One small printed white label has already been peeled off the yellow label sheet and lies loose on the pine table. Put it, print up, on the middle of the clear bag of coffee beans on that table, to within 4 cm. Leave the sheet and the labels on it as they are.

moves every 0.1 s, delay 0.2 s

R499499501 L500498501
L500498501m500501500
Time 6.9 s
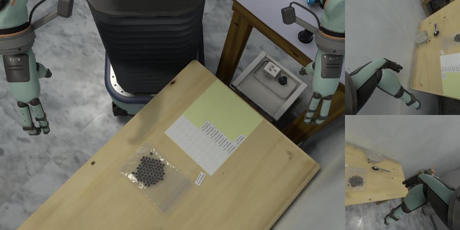C572 R449640300500600500502500400081t513490603i518589604m503590605e376601344 L566659310500600500498500600081t513510603i518411604m503411605e619629385

Li498500500m500516499
R500498501 Li496500500m500537488
Li496500500m501547468
Li497500500m502536463
Lm501516473
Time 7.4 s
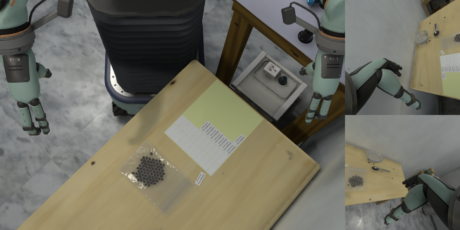C572 R449640300500600500502500400081t513490603i518589604m503590605e376601343 L566659310500600500498500600065t513510603i514411604m504455585e619629385

Lm501504488
Lm500502494
Lm500500496
L495500499499497500500t500494501i500505501m500500497
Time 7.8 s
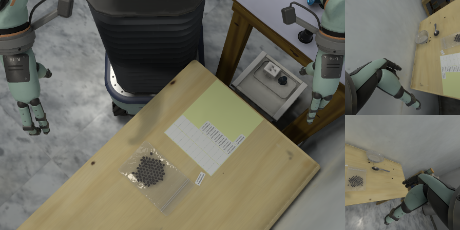C572 R449640300500600500502500400081t513490603i518589604m503590605e376601343 L567659310500600500498500600061t513511603i513411604m505463566e619629385

L489504495499493501500t500491500i499510498
L481508489499488502500t500488495i500512494
L473512484498484503500t500487488i500513487
L467515480498483503500t500489488i500511489
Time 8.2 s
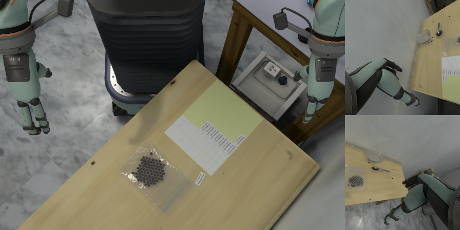C572 R449640300500600500502500400081t513490603i518589604m503590605e376601343 L562661307498600499487501599046t513501603i513422603m505463563e617630378

L463518478498483503500t500489491i500510493
L461520478497483503500t501489496i501510498e463530453
L461522478497483503500t501491498i501510499e459529458
L463525479497482503500t501490499i501505500e458526464
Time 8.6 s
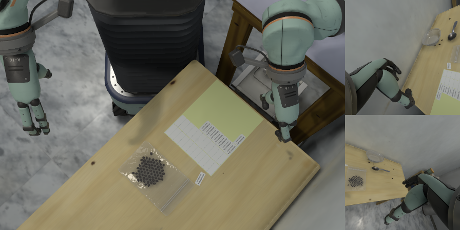C572 R449640300500600500502500400081t513490603i518589604m503590605e376600343 L546670297495600495461502592025t513487591i513436592m505463563e604642356

L465528480497482503500i501505500
L468531481498482503500t500500499i501504498m500500499
L470533483498482504500t499505500i500502500
L475535486497482504500t500500501i500501500
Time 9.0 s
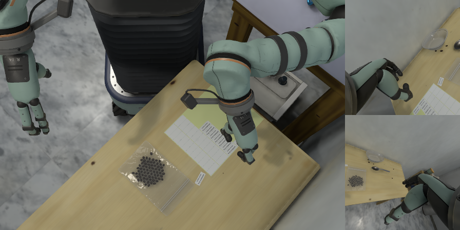C572 R449640300500600500502500400081t513490603i518589604m503590605e376600343 L530683287493599490438503578012t514478590i515443591m505463562e585652342

L481536490497482503500t501498500
L488533494498482503500t501496500m500500501
L493528497498482504500t500496498i500505498m500500499
L497521499498486504500t500492497i501510496m500500497e481520506
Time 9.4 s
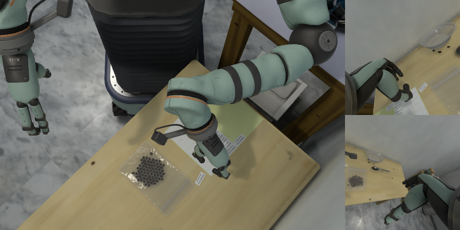C572 R449640300500600500502500400081t513490603i518589604m503590605e376600344 L521698281492599485419503558012t514478591i515444591m505463562e570661339

L499514501498490502500t500499500i500501500m500500501e483523511
L501507502499494501500i499496502m500500502e488517509
L502502502m500500502
Lt500502501
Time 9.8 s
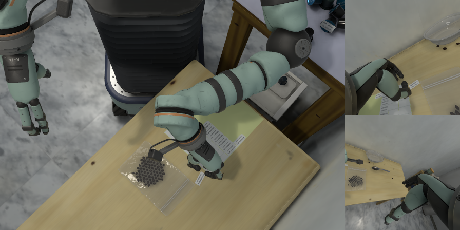C572 R449640300500600500502500400081t513490603i518589604m503590605e376600344 L520706280492598481410501544008t514476590i515446591m505464562e563669342

hold
L500498501
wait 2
L500497502
L500496502
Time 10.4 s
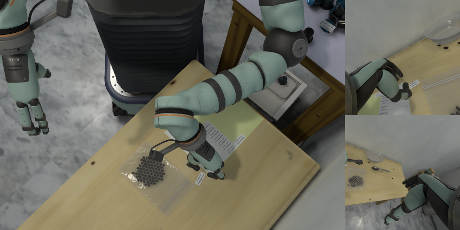C572 R449640300500600500502500400081t513490603i518589604m503590605e376601344 L520706280492598481410501544010t514477591i514444592m505464562e563670343

hold
hold
L501508496
L500517492e494501500
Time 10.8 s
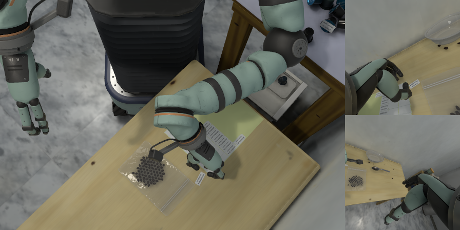C572 R449640300500600500502500400081t513490603i518589604m503590605e376601344 L520705280492598481410501544010t514477591i514444592m505464562e563670343

L500519495e491507504
L500518499e493510506
L500513501e494508505
L500506501e495506504
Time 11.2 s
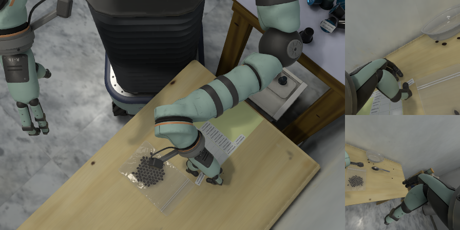C572 R449640300500600500502500400081t513490603i518589604m503590605e376601344 L520714278492598481410501544010t514477591i514444592m505464562e560672344

L500502501e496504503
L501501502e497504502
hold
hold
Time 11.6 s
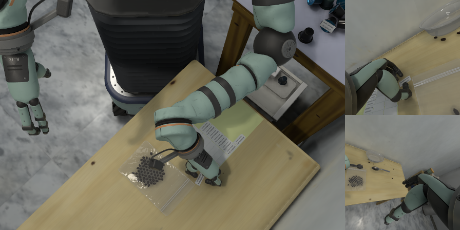C572 R449640300500600500502500400081t513490603i518589604m503590605e376601344 L520716278492598481410501544010t515477590i514445592m505464562e558675346

Lt499497500i500503500
Lt500495500i501505500
hold
Li501505500
L501500501i500505500
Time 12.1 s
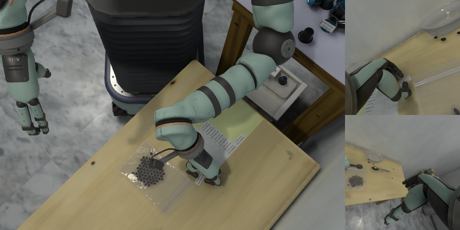C572 R449640300500600500502500400081t513490603i518589604m503590605e376601343 L520716278492598481410501544004t515473590i515449591m505464562e558675346

Li500505500
Lt500503500i500501500
Lt499502500m500500499
hold
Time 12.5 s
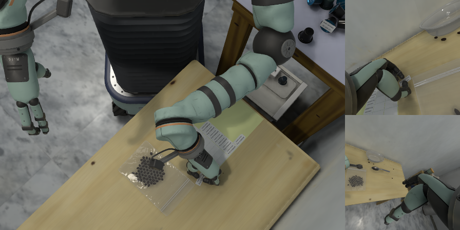C572 R449640300500600500502500400081t513490603i518589604m503590605e376601343 L520716278492598481410501544003t515473590i515452592m505464562e559675346

Lt500499501i500501500m500500498
hold
L500499501
L501499500e496503502
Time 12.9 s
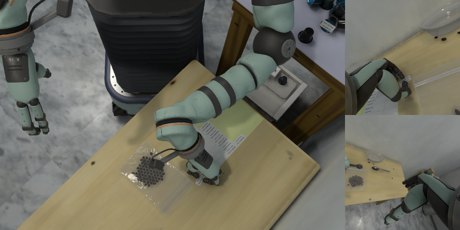C572 R449640300500600500502500400081t513490603i518589604m503590605e376601343 L520716278492598481410501544003t515473590i515452592m505464560e559675346

L501498500e495504504
L502498501e496503503
L502497501t500499499i500502499e496503502
L500496501e495503502
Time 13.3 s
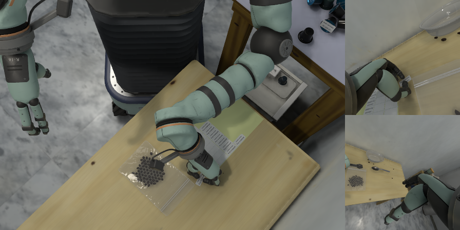C572 R449640300500600500502500400081t513490603i518589604m503590605e376600344 L520716278492598481410501544003t515473591i515452592m505464560e557677348

L500496501e495503502
L501495501e496503502
L500493501e495503502
L500491501e494502501
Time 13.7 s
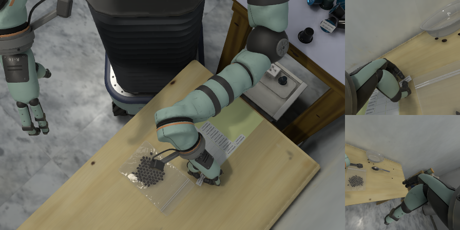C572 R449640300500600500502500400081t513490603i518589604m503590605e376601344 L521715278492598481410501544003t515474590i515452592m505464560e556679350

L500488501e494502501
L501487501e494502501
L501492501
L500496501
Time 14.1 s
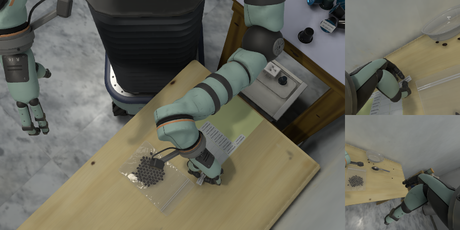C572 R449640300500600500502500400081t513490603i518589604m503590605e376601344 L520710277491598481410501544003t515474590i515452592m505464560e553680351

hold
hold
L494497501e490501500
L486495502e481503501
L478494503
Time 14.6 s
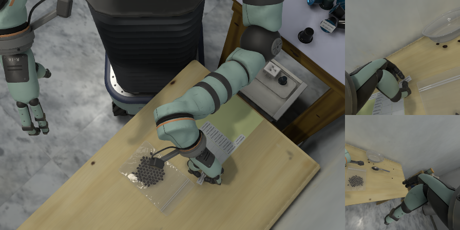C572 R449640300500600500502500400081t513490603i518589604m503590605e376601344 L520710277492598481410501544003t515474590i515452592m505464560e551681351

L471494502
L468496502
L466499503
L468502503e477491494
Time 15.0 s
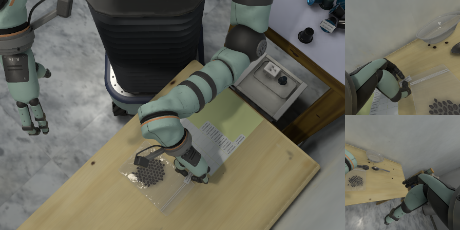C572 R449640300500600500502500400081t513490603i518589604m503590605e376601343 L509708278492598481410501544003t515474590i515452592m505464560e540681351

L473505502e482490493
L481507502e487492495
L488507501e492495496
L495506501500500501500e497497497
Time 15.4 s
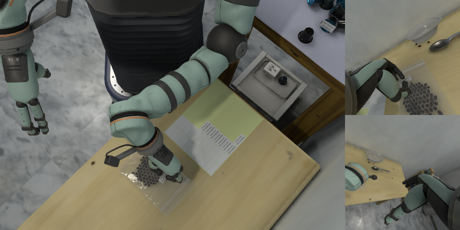C572 R448640300500600500502500400081t513490603i518589604m503590605e376600344 L495711279492598481410501544003t515474590i515452592m505464560e531677349

L499503501
L500500501
hold
hold
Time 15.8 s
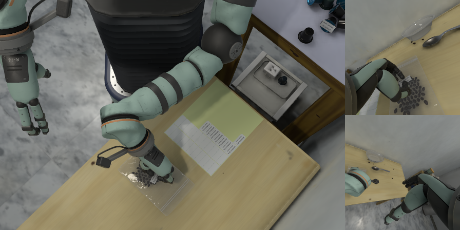C572 R449640300500600500502500400081t513490603i518589604m503590605e376600344 L493713279492598481410501544003t515474590i515452592m505464560e530677349

hold
hold
hold
L502499501
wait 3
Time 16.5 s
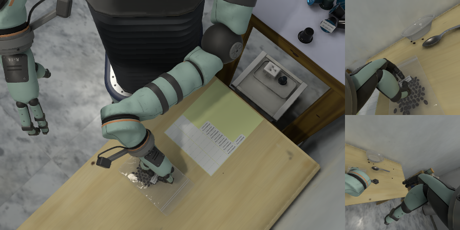C572 R449640300500600500502500400081t513490603i518589604m503590605e376600344 L493713279491598481410501544003t515474590i515452592m505464560e530677349

Lt500499500i500501500
Lt500501500i500501500
Li500499500
Lt500502500i500498500
Lt500504500i499493500
Lt499506500i499491500m500500501
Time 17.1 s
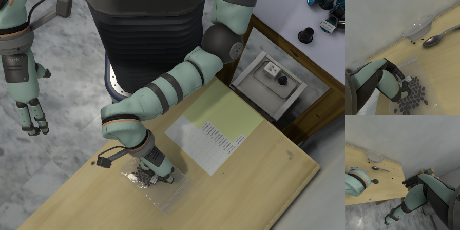C572 R449640300500600500502500400081t513490603i518589604m503590605e376600344 L493713279491598481410501544004t515474590i515452592m505464560e530677349

Lt499504500m500500502
hold
hold
hold
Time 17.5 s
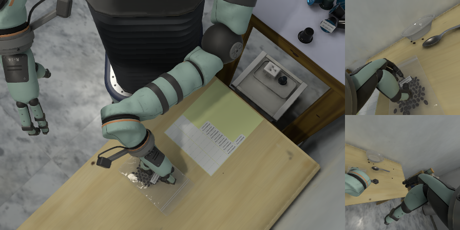C572 R449640300500600500502500400081t513490603i518589604m503590605e376600344 L493713279491598481410501544013t514479590i514443592m505464562e530677349

L501497501
L501495501
L501492502
L501488502
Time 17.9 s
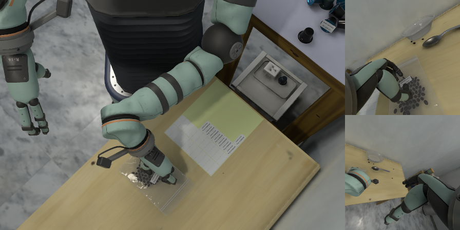C572 R449640300500600500502500400081t513490603i518589604m503590605e376600344 L493712279491598481410500544014t514479590i514443592m505464562e530677349

L501489501
hold
hold
L501498501
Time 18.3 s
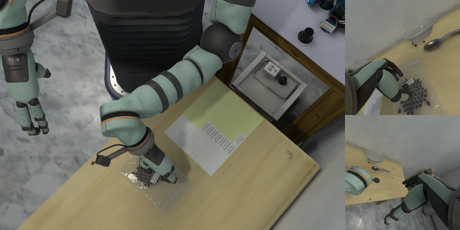C572 R448640300500600500502500400081t513490603i518589604m503590605e376600344 L493709279491598481410500544014t514479590i514443592m505464562e530677349

hold
L502493502
L504484502
L510476505
L518472509
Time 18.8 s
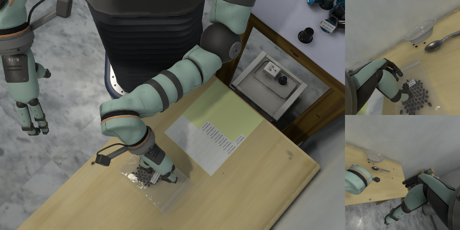C572 R449640300500600500502500400081t513490603i518589604m503590605e376600344 L494706279491598481410500544014t514479590i514443592m505464562e529677349

L525473512e507509509
L529477513
L528482513
L523487511
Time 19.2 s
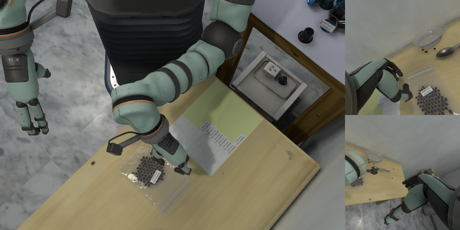C572 R449640300500600500502500400081t513490603i518589604m503590605e376600344 L506694284491598481410500544014t514479590i514443592m505464562e532682354

L515492507
hold
hold
hold
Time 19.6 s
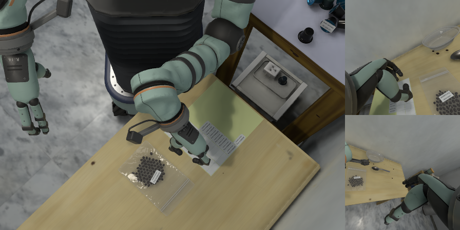C572 R449640300500600500502500400081t513490603i518589604m503590605e376600344 L511692286491598481410500544014t514479590i514443592m505464562e533685357

L501498501
hold
hold
hold
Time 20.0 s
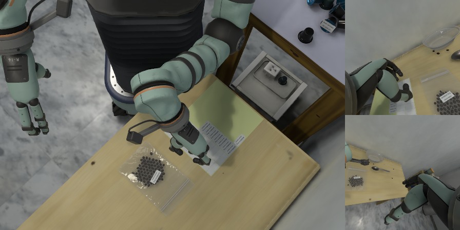C572 R449640300500600500502500400081t513490603i518589604m503590605e376600344 L511692286491598481410501544014t514479590i514443592m505464562e533685357

hold
hold
hold
hold
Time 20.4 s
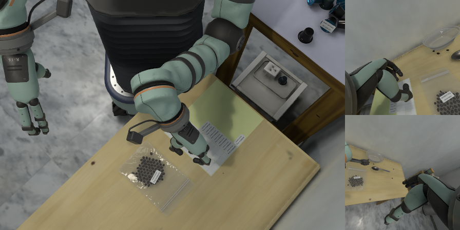C572 R449640300500600500502500400081t513490603i518589604m503590605e376600344 L511692286491598481410501544014t514479590i514443592m505464562e533685357

done
